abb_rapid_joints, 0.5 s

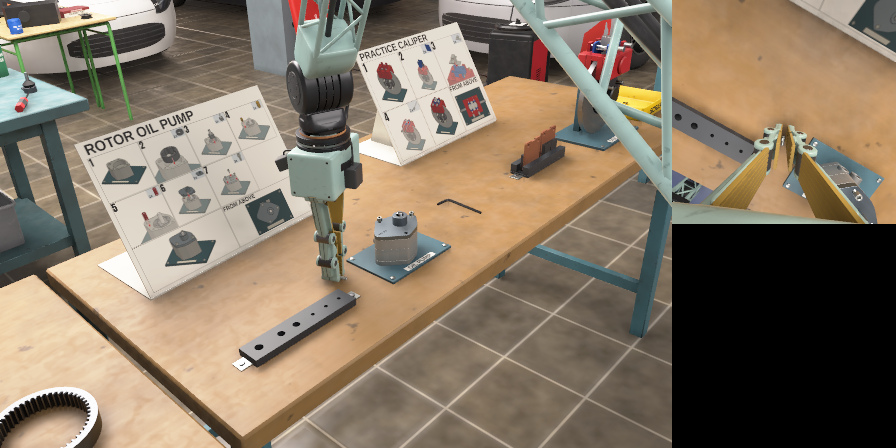R joints 19 53 96 0 31 137, 814 -268 25, 0 0 -100, 40 -92 0, 8. Torso joints 164. Base. Camera 60 378 644, 66 -58 -47, -68 -73 -6
MoveAbsJ [18.9,53.5,95.6,0.2,30.9,137.3], vmax, fine, tool0;
g_MoveTo 8.4;
Set_torso [164.3];
Set_base [0.0,0.0,0.0];

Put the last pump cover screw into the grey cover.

MoveAbsJ [21.1,52.1,91.0,5.9,42.1,130.0], vmax, fine, tool0;
g_MoveTo 0.0;
Set_base [0.0,0.1,0.0];
